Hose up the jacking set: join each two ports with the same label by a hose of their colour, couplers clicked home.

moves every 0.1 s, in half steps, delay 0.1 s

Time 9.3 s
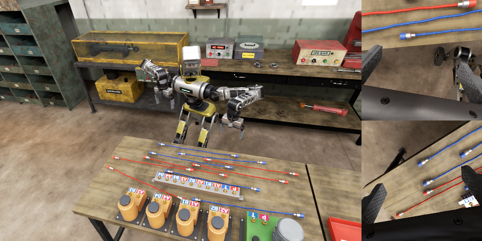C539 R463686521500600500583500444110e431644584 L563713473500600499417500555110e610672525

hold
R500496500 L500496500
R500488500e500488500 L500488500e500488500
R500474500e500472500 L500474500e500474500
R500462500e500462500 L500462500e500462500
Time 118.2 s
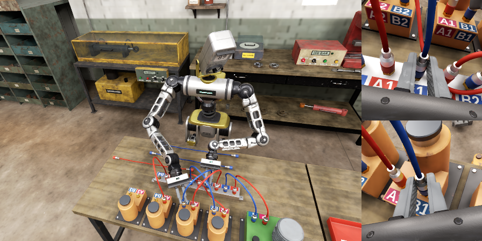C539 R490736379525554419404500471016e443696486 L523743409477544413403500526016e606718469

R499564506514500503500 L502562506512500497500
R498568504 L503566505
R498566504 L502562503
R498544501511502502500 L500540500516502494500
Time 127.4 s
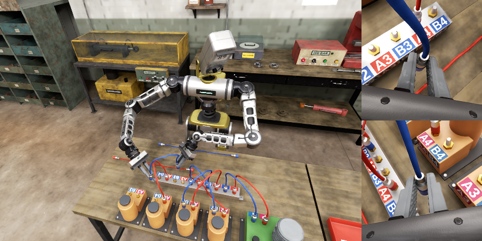C539 R446730410559561448434500425016e415683510 L475738439442574467450499586016e577693441

R526500398492516491500 L395500465490468514500
R533500408493516493500 L407500459492468510500e399506539
R532502433496512498500 L434498462493474504500
R527502458500508500500 L459498472496482501500
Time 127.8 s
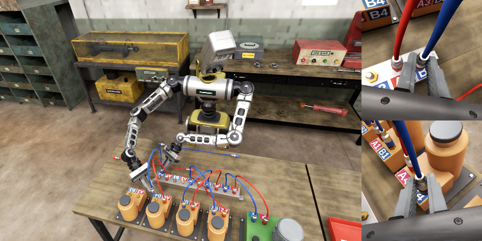C539 R452730391556555438426500433016e425686496 L456738431445567450432499573016e557696449

R518502481500504500500 L480500485
hold
hold
hold
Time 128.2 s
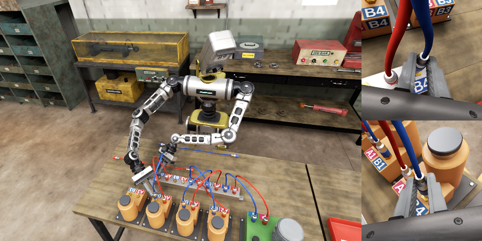C539 R454730389555555437425500434016e427686494 L453737429447567448429500571016e554695450

hold
hold
R501500502
hold
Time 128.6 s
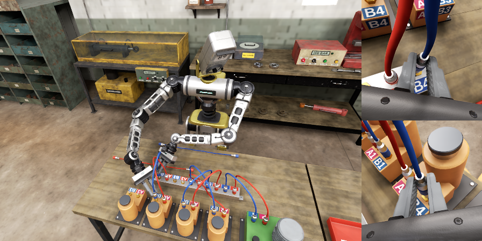C539 R454730389555555437425500434016e427686494 L453738429447567447429500571016e554695450

hold
hold
hold
hold
hold
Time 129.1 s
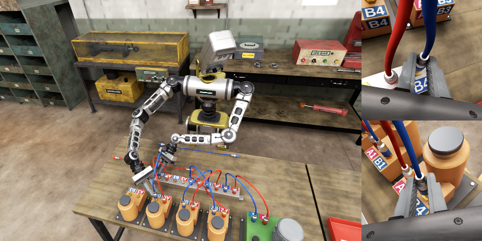C539 R454730389555555437425500434016e427686494 L453738429447567447429500571016e554695450

R501508502498500497500 L500508500
R499516503495500496500 L500516500
R498518501 L498518501
R500514500 L498514501
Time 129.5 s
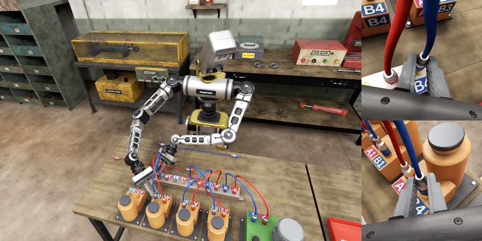C539 R454733389556553436425500434016e428689495 L453740429447567447429500571016e553696451

R502512499 L500514500
R502514499 L502516499
L502510499
hold
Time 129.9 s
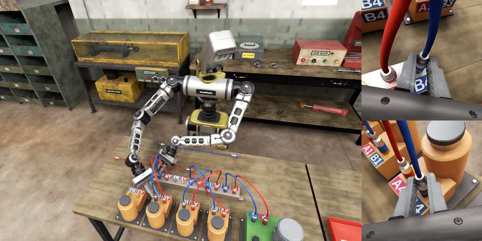C539 R454735389556553436425500434016e429690494 L453743429447567448430500571016e553697452

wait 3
L501500497
hold
hold
R500520500503500501500 L502520499502498499500
R499540503504500502500 L503540501502498496500
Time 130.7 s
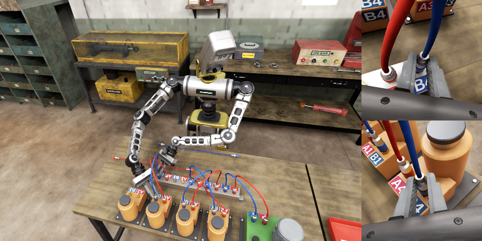C539 R454736389556553436425500434016e429690494 L453743429447567448429500571016e553698453

R498554504505500504500 L504552502506500494500
R496568505511500505500 L506568501511500491500
R496574505 L506572501
R496570505 L504566499e494506506
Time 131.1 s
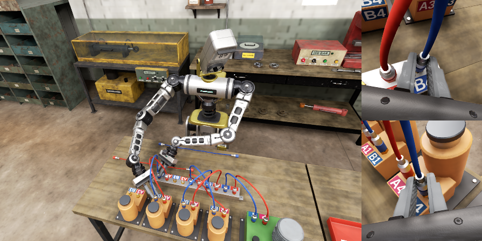C539 R454736389555552435424499435016e432691493 L453744429447565446429500570017e553699454

R499544503509498503500 L502538499509500492500
R501520502506498501500 L499512496507500496500
R503512501 L499504496505500497500
R503508501 L499502496
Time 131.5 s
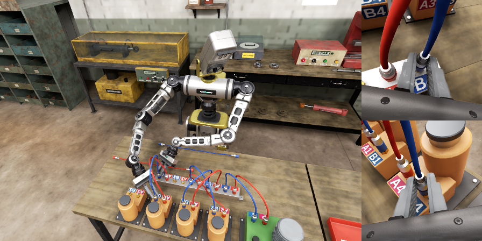C539 R454737389556551435424499434016e430691494 L453745429447566447429500571016e554699453

L498500497
R501508502503500501500
hold
hold
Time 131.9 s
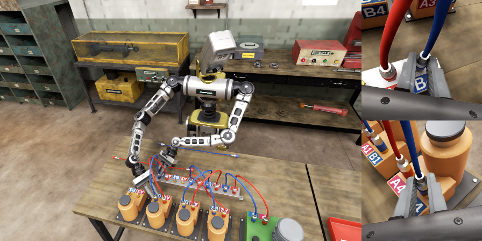C539 R454737389556552435424500434016e430691494 L453745429447567447429500571016e554699453

R501504502503500501513 L501500497500500500513
R501500502
hold
R499498498 L500500500
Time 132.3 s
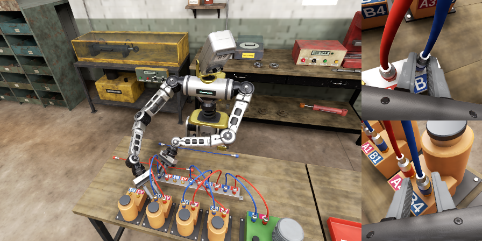C539 R454736389556553436425500434029e429691494 L453745429447567447429500571016e554699453

hold
hold
L500500500
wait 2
R482492519502498503500 L513490513
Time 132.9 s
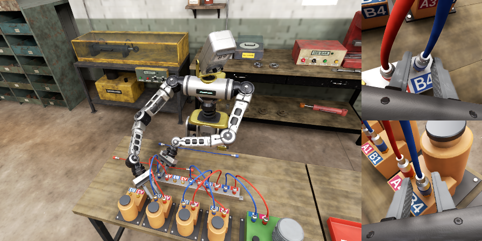C539 R454736389556553436424500434029e429691494 L453745429447567447429500571029e554699453

R462482544506496506500 L526478528502502499500
R440482569513492513500 L535468549e528498484
R428488587519486518500 L539466565502502496500e524500486
R420494592524484522500 L547472574506506494500e525504491
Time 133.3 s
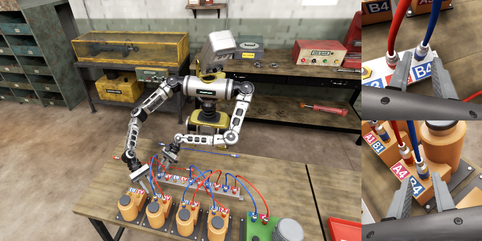C539 R444733400554561442427500431029e419684504 L459739437447567448430500571029e559699450

R419502595527484525500 L553482575508510490500e529504490
R419506595526482528500 L558492558515518480500e531490482
R418510596527482530500 L558500536523528470500
R418512593526480531500 L558506512527536461500
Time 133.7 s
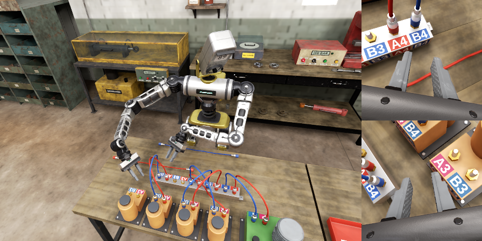C539 R426734421546580462437500423029e412676513 L471736451450577460438500578029e566697446

R418512593525480534500 L559512494526540456500
R418514593523480535500 L557514484524542453500
R420518592523482535500 L552516480523542451500
R420520592522482536500 L545520484517540450500
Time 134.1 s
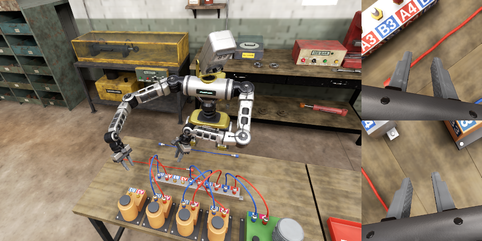C539 R408737441527595483449500414029e408671521 L483738449472595488464501593029e569688440

R420522592521480539500 L541526489513540448500
R421526591520480540500 L539530493509542448500
R424532587518480541500 L535532495504542449500
R427538585519478543500 L529534500501540451500
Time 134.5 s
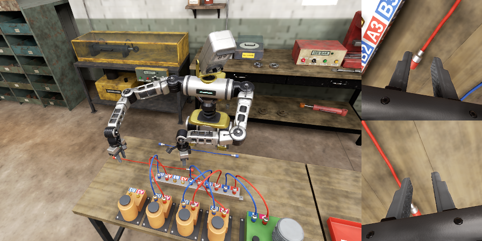C539 R393741458503600498460499408029e406668528 L491743447504600500490500600029e561684441

R432542579516480542500 L523532502497534456500
R450538558511484534500 L516524502495526467500
R467528537506490523500 L511518502494518477500
R485514517503494512500 L506510501497510488500
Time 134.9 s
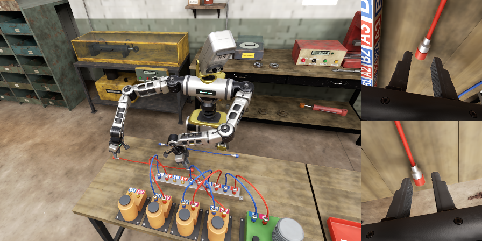C539 R378750476472596507475500403029e405668537 L497750447537593494518500598029e546684449

R496504505
hold
hold
R499522503506500523500e501506480 L503520501499502498500
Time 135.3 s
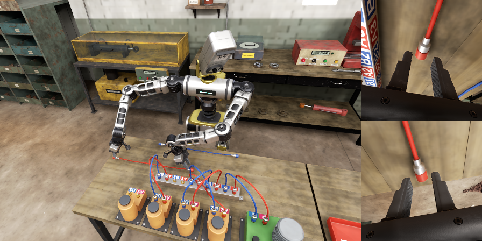C539 R377751477468594508477500403029e405668537 L497751447540591492520500598029e545684449

R497540507512500543500 L504540502499504496500
R498540501508500538500 L502542503499504496500
R499532503503500519500 L501532502
R501520502 L501522502499502498500
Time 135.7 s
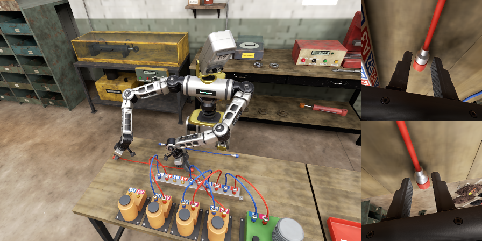C539 R376759478447584513476500403029e407673531 L498759448542590490523500597029e544688452

R500512500501500502471 L500514500500502500471
hold
R500502500
hold
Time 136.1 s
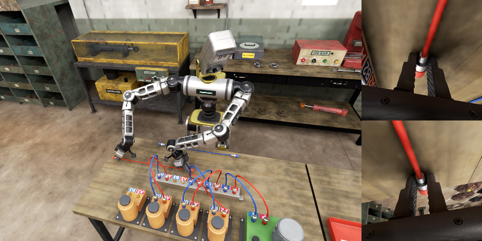C539 R376760478446583513476500403016e407673530 L498761448542590490524500597016e543689453

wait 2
R509480492496506483500 L497492499503492512500
R520456479490514468500 L496482498505486526500e545490460
R530432466483522453500 L495472496507480539500e571488448
R536422457479526444500 L492468496508476548500
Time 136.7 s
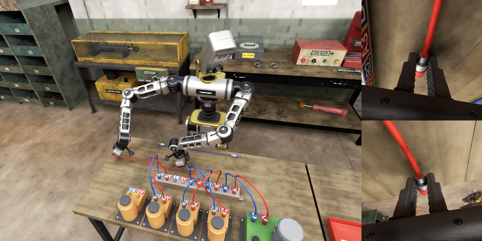C539 R379754475461591512470500405016e406671531 L497758448530595494517501599016e548688449

R542422448474528440500 L493464493505472554500
R546432440472528440500 L493464490503470558500
R550444431467528440500 L494464487500470560500
R554454423465528444500 L493466486496470558500
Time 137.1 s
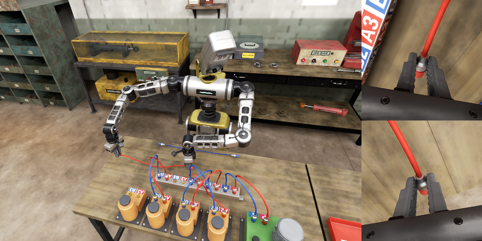C539 R388738463506600497450500413016e405667532 L496750445489599499495501600016e570688440

R557468416463528448500 L494468484492470556500
R560480409461528452500 L495470482490470557500
R562488406461530456500 L497476473487470557500
R564490402463530462500 L498478468483470554500
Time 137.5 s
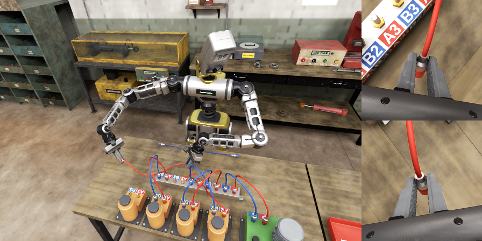C539 R403732442541583461431500428016e407671529 L495743441446582483469500595016e596696443

R563492400466530470500 L498480461477468552500
R566494398470530477500 L495484453475464548500
R568496397476532482500 L489486447476458540500
R567498395479532487500e514518457 L483488442478452532500
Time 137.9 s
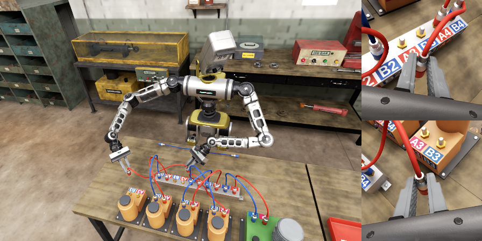C539 R417730419542563435416501446016e409678523 L493739431430555454445500584016e604709456

R560500395486534493500 L478492442481452522500
R552500398489534495500 L475494449486454514500
R540498420492526498500 L478496460493464507500
R524498446496518501500 L482498473497476502500
